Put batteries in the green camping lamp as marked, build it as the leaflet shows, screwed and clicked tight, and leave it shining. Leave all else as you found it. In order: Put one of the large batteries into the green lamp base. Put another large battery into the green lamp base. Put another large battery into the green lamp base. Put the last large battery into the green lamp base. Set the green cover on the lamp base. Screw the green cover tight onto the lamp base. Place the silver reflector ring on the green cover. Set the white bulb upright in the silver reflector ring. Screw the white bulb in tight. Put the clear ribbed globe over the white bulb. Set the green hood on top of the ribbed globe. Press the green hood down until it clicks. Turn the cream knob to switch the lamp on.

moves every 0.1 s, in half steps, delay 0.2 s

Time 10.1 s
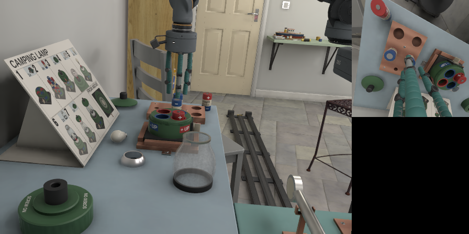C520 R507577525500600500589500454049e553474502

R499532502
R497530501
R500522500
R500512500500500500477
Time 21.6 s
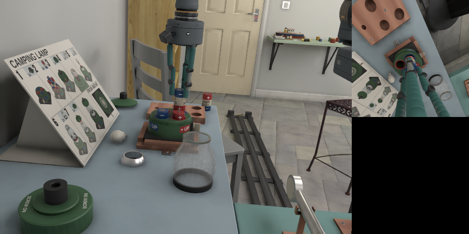C520 R509567486500600500599500513034e559462477

R500538500
R500538500
R500532500
R500522500
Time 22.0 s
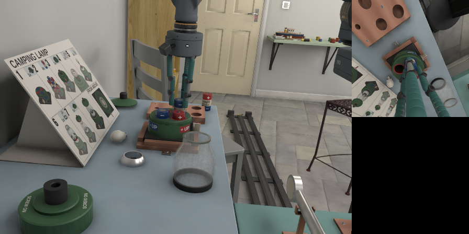C520 R510576486500600500599500513034e556467477

R500512500
hold
R500500500
hold
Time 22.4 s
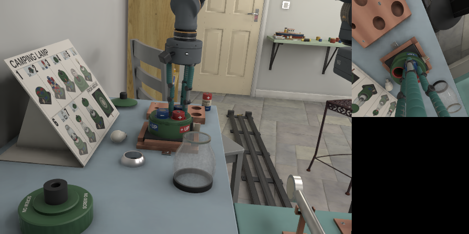C520 R510578486500600500599500513034e556469477

R500500500500500500510
R500500500500500500508
hold
hold
R499498502
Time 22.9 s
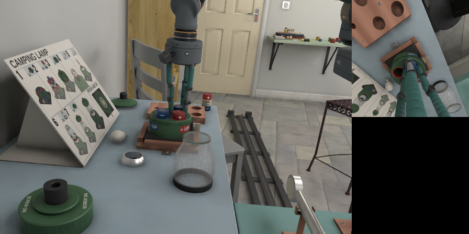C520 R510578486500600500599500513041e556469477

R500484500
R499470502500500500507
R505464512
R509466525
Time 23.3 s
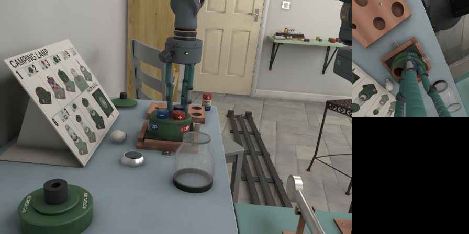C520 R509576486500600500599500513042e557467477

R519474549
R528484571
R533492588
R535496593
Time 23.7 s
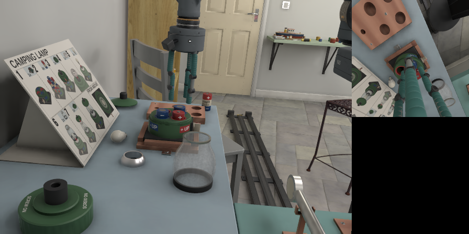C520 R512569494500600500599500513049e560462483

R535500593
R536504591
R536510591
R536514594
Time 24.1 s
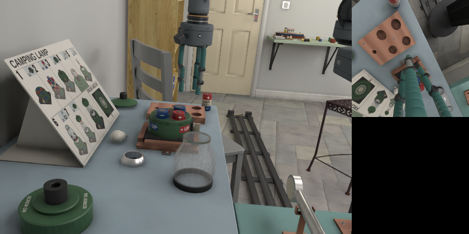C520 R520569514500600500599500513049e563460495

R536518594
R536522591e512518558
R534524590e512522558
R532524585
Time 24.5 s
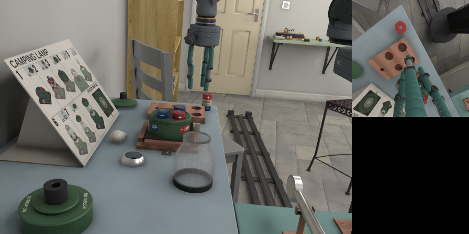C520 R529573537500600500599500513049e566462509

R527520573
R520516556
R514508534
R509504518
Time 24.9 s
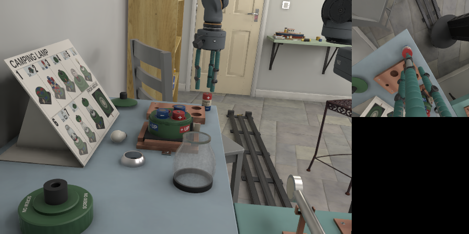C520 R534577552500600500599500513049e567466521

R503502511
hold
hold
R500500500
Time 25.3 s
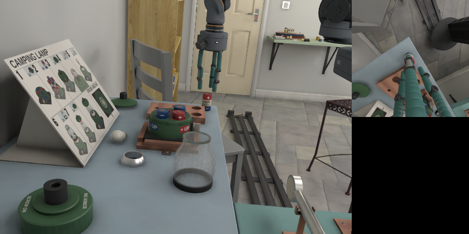C520 R536578556500600500599500513049e568467523

hold
hold
R500512500
R499524502
R499530502
